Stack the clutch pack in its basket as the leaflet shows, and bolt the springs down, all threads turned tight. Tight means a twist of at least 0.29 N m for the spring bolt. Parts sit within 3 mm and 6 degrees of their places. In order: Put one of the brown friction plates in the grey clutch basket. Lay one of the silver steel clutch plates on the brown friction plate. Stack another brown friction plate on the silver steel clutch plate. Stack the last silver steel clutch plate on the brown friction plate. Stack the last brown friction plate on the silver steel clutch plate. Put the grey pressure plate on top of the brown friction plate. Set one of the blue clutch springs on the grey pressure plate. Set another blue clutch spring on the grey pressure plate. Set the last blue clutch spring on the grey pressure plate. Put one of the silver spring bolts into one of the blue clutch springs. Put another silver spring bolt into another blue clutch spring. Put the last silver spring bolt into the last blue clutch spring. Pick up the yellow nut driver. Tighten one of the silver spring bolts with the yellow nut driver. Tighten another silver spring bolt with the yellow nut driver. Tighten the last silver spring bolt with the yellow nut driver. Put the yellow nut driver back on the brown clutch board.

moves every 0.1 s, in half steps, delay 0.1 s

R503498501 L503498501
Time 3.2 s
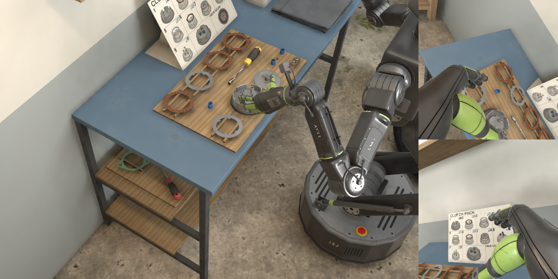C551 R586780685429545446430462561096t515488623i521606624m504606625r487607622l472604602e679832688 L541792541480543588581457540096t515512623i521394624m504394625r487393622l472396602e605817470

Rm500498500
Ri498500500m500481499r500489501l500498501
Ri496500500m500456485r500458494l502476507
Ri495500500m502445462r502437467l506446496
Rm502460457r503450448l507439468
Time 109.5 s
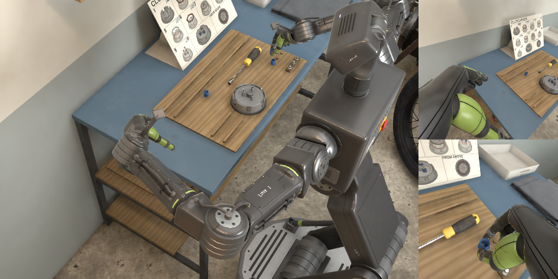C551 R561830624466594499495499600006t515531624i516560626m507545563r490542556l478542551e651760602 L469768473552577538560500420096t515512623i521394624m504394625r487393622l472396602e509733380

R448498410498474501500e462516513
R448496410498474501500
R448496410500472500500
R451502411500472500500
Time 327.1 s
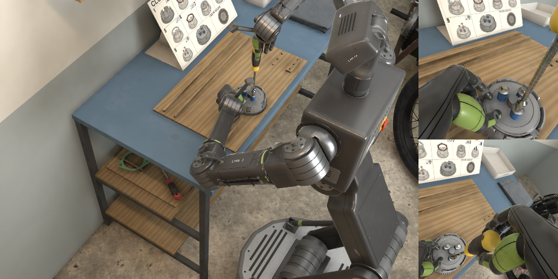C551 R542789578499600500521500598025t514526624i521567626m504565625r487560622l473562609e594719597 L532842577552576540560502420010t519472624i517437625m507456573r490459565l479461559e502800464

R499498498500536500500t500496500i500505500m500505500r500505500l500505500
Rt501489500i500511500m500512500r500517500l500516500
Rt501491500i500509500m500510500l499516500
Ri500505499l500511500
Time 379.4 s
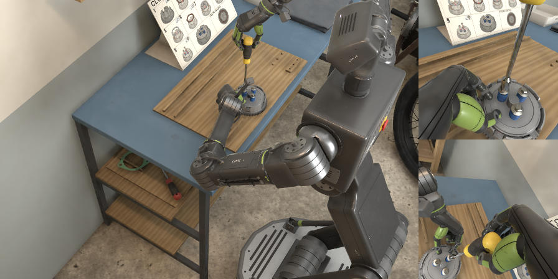C551 R534787585500600497401500485023t516526624i521565625m504563626r487559622l472561610e631738607 L532842577552576540560502420010t519472624i517437625m507456573r490459565l479461559e502800464

R499502498500502500500
R501502497500506500500
R501502497500512500500
R502502499500516500500
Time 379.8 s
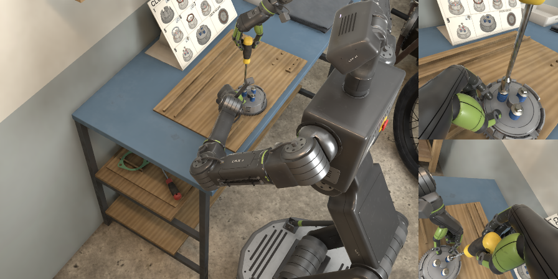C551 R534787585500600497401499489023t515526624i521565625m504563626r487559622l472561610e631738607 L532842577552576540560502420010t519472624i517437625m507456573r490459565l479461559e502800464

R502502499500518500500e504494499
R502504499500518500500
R501502497500518500500
R501502497500518500500
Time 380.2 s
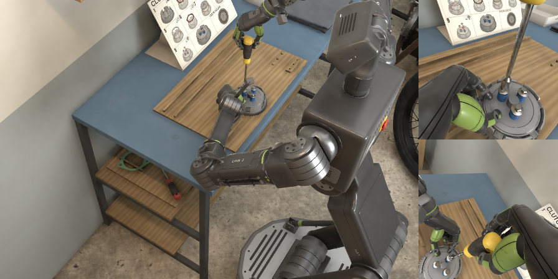C551 R534787585499600497400499502023t515526624i521565625m504563626r487559622l472561610e632737607 L532842577552576540560502420010t519472624i517437625m507456573r490459565l479461559e502800464

R501502497500514500500
hold
hold
R501504497
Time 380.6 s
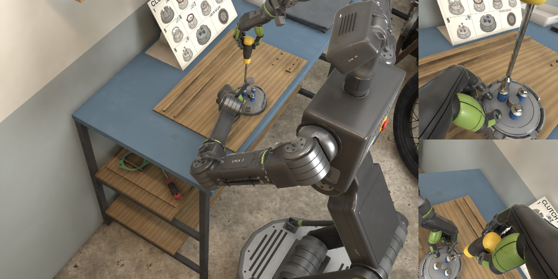C551 R534787585499600497400499508023t515526624i521565625m504563626r487559622l472561610e632737607 L532842577552576540560502420010t519472624i517437625m507456573r490459565l479461559e502800464

hold
hold
R501502497499502498500
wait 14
R501502497500498500500
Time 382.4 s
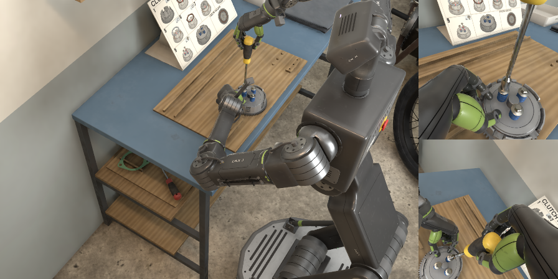C551 R534787585499600497400500509023t515526624i521565625m504563626r487559622l472561610e632737607 L532842577552576540560502420010t519472624i517437625m507456573r490459565l479461559e502800464

R501502497500494500500
R499500498500488500500t503516496
R499500498500482500500
R499500498500476500500
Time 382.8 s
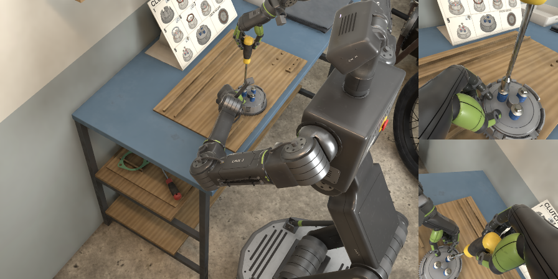C551 R534787585500600497400500500023t516526624i521565625m504563625r487559622l472561610e632737607 L532842577552576540560502420010t519472624i517437625m507456573r490459565l479461559e502800464

R499500498500474500500
R499500496500474500500
R499500496500478500500
R499500496500482500500
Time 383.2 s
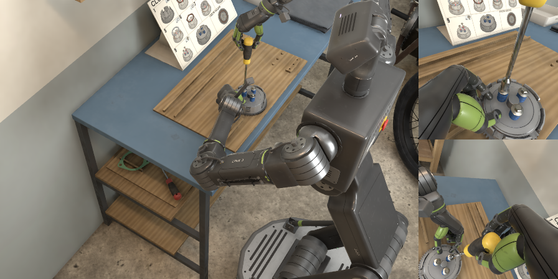C551 R534787585500600497402500482023t516526624i521565625m504563625r487559622l472561610e631739607 L532842577552576540560501420010t519472624i517437625m507456573r490459565l479461559e502800464

R499502498500488500500e496496499
hold
R499498498500498500500
hold
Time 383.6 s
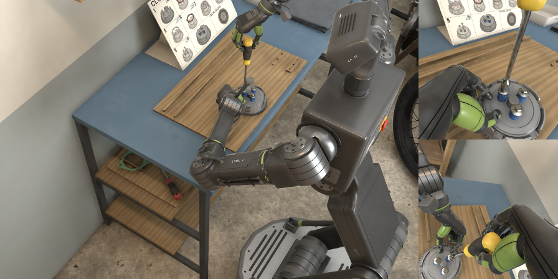C551 R534788585501600497403500476023t516526624i521565625m504563625r487559622l472561610e630738607 L532842577552576540560501420010t519472624i517437625m507456573r490459565l479461559e502800464

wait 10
Rt501516496m500495498
hold
R501498497503500501500
R501498496503504501500
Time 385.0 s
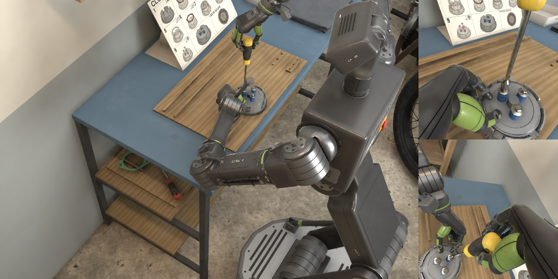C551 R534788585501600497403500476023t516526624i521565625m504563625r487559622l472561610e631738607 L532842577552576540560501420010t519472624i517437625m507456573r490459565l479461559e502800464

R502498493503508501500
R503500490504514501500
R504502492504526501500
R502502493503548501500
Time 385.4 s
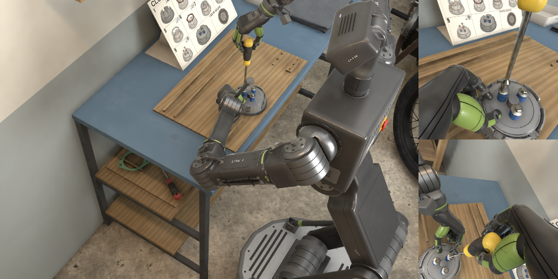C551 R534788584500600500401500488023t516526624i521565625m504563625r487559622l472561610e631737607 L532842577552576540560502420010t519472624i517437625m507456573r490459565l479461559e502800464

R503500497500568500500
R501500497500582500500
R499502498500590500500
R499502498500596500500
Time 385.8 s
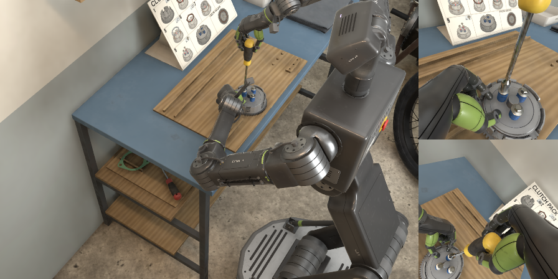C551 R535788583500600500410500544023t515526624i521565625m504563625r487559622l472561610e625734607 L532842577552576540560502420010t519472624i517437625m507456573r490459565l479461559e502800464

R501500497500600500500
R501502497500604500500e397460483
R502500499500604500500t502516496i499488496m500495498r500498500l501498500
R504500499500604500500
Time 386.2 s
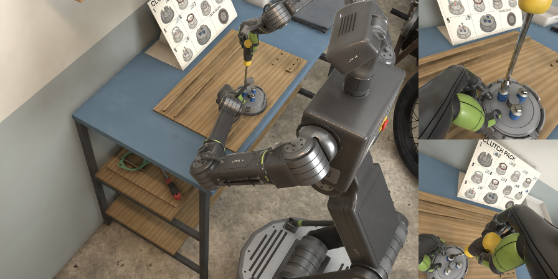C551 R535788584499600500465500594022t515526624i521565625m504563625r487559622l472561610e606727604 L532842577552576540560501420010t519472624i517437625m507456573r490459565l479461559e502800464

R503502497499604498500e409464462
R503502497499602498500e419442448
R504502499499604498500e429450446
R502502499500586500500e450466458
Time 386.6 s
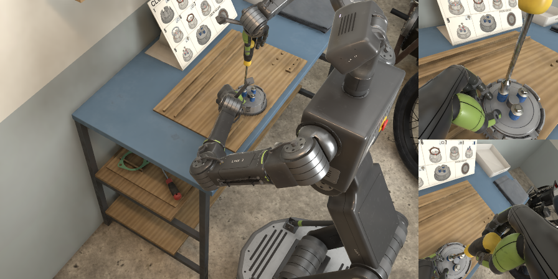C551 R535788584499600501531500595023t515525625i521565625m503562625r487557622l473559610e592720597 L532842577552576540560502420010t519472624i517437625m507456573r490459565l479461559e502800464

R502500499500546500500
hold
hold
hold
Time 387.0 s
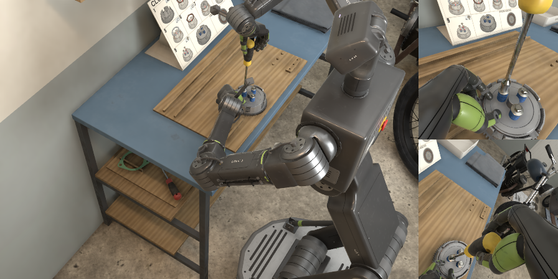C551 R536788584499600501558500582023t515525625i521565625m503562625r487557622l473559610e585716592 L532842577552576540560502420010t519472624i517437625m507456573r490459565l479461559e502800464

hold
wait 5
R499500496
R496502495t501513497i499491498m501496499
Rt500505499i500497499m500499499
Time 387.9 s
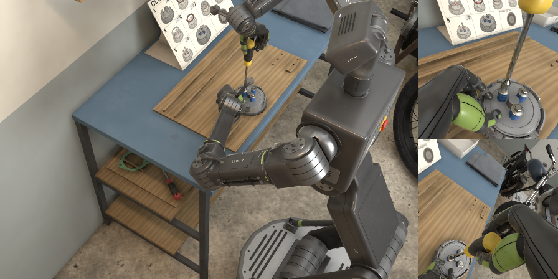C551 R535788583499600501558500582023t515525625i521565625m503562625r487557622l473559610e585716592 L532842577552576540560502420010t519472624i517437625m507456573r490459565l479461559e502800464

Rt500499500i500501500m500501500r500501500l500501500
Rt500497500i500503500m500503500r500504500l500504500
Rt500495500i500505500m500505500r500506500l500506500
hold
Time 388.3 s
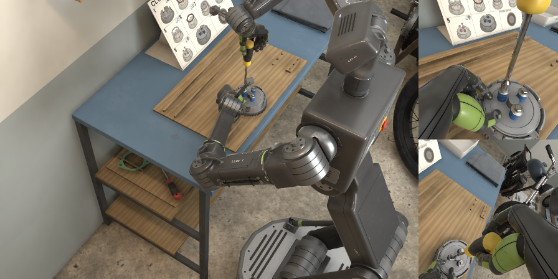C551 R535789583499600501558500582028t515523625i521567625m504565625r487560622l473562610e585716592 L532842577552576540560502420010t519472624i517437625m507456573r490459565l479461559e502800464

Rt500499500i500501500m500505500r500508500l500508500
Rt500501500i500501500r500509500l500509500
R501498497500492500500t500497500i500505500m500507500r500510500l500511500
R501498497500454500500t500494500i500508500m500508500r500511500l500511500e521490506
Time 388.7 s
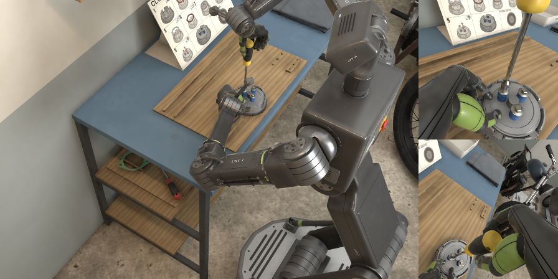C551 R535789583500600501558500582034t515521625i521570625m503570625r487568622l473570610e585716592 L532842577552576540560501420010t519472624i517437625m507456573r490459565l479461559e502800464

R502496499499414498500
R502496499499394498500t500497500i500504500
R502498499500388500500e586506536
R502498499500390500500
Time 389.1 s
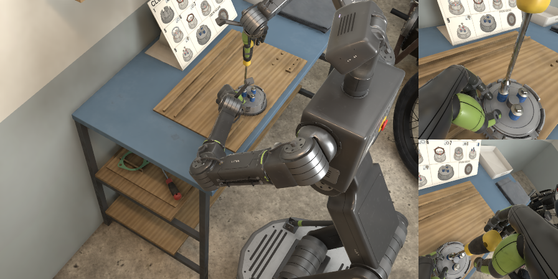C551 R535789583500600500497500600048t515515625i521578625m503578625r487579622l473581610e599715597 L532842577552576540560502420010t519472624i517437625m507456573r490459565l479461559e502800464

R501496497502390499500
R500498500502392499500e611542534
R500498500500396500500
R500498500500404500500
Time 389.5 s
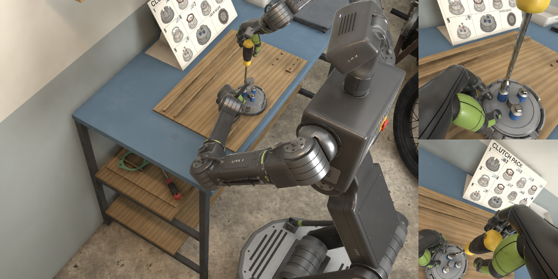C551 R535789583501600501425500566048t515515625i521578625m503578625r487579622l473581610e621723604 L532842577552576540560502420010t519472624i517437625m507456573r490459565l479461559e502800464

R500498500501416502500e564536508
R500498500498420501500
R499498498497422499500
R497496499500424500500e510540509
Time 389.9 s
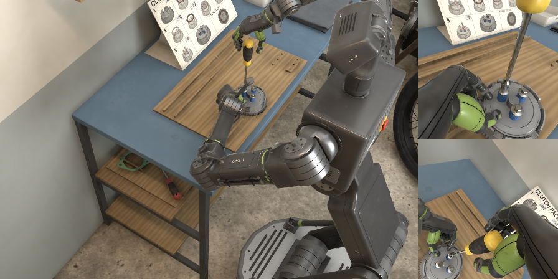C551 R535788583500600501400500508048t515515625i521578625m503578625r487579622l473581610e631730605 L532842577552576540560501420010t519472624i517437625m507456573r490459565l479461559e502800464

R498496501500424500500e498550513
R500498500500420500500e481552513
R500498500500416500500e466548512
R501500497500408500500
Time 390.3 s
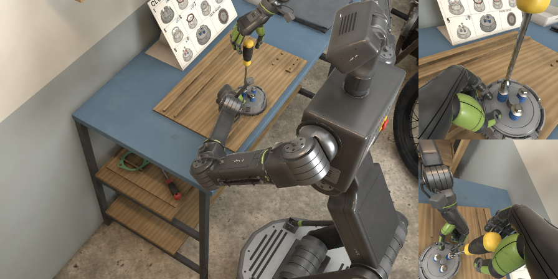C551 R535788583500600501409500458048t515515625i521578625m503578625r487579622l473581610e630738607 L532842577552576540560501420010t519472624i517437624m507456573r490459565l479461559e502800464

R501500497502398499500t500503500i500499500m501499500r500499500l500501500
R499498496500448500500t500514500i500488500m501488500r500488500l500490500
R499498496500534500500m500488500
R502498499500586500500t500512500i500488500m500488500r500488500l500491499
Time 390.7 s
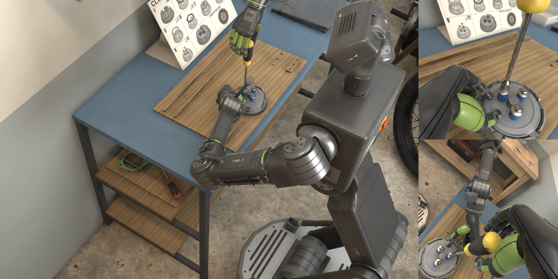C551 R535788583500600500443500418034t515523625i521572625m504572625r487572622l473575610e622743609 L532842577552576540560501420010t519472624i517438624m507456573r490459565l479461559e502800464

R504496499501594502500t500502499i500499500m500499500l500493499e559486494
R501496497501588502500t502508497i500498499m500500499
R499498496499584503500t503515495i500495498m500499498l500497500
R497498497499582503500t503516496i499492498m500497498
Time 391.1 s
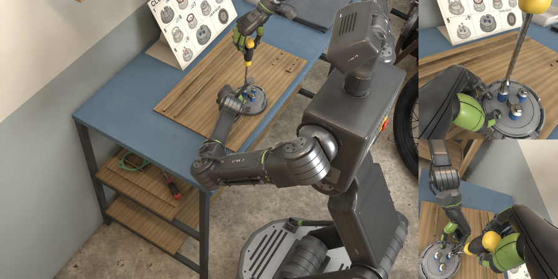C551 R535788583500600501404500471025t514528624i521569625m504568625r487564622l473567609e631740608 L532842577552576540560502420010t519472624i517437625m507456573r490459565l479461559e502800464

R499496496500584500500t502514496i499490497m500494498r500499500l500499500
R499496496500586500500e472470499
R499496498501586502500i500489497l500499500
R499496498501594502500e433462496
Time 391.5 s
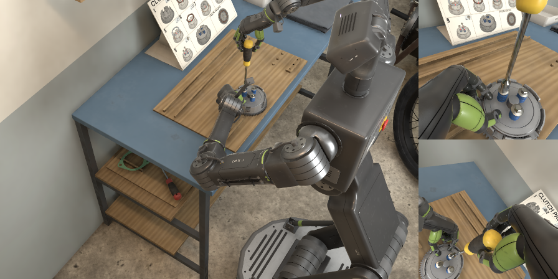C551 R535788583500600500406500533023t515529624i521568625m504567625r487563622l473566609e626736607 L532842577552576540560501420010t519472624i517437625m507456573r490459565l479461559e502800464

R499498498498602501500
R497496499500610500500
R497496499500612500500e383464474
R499498496500612500500e389464466
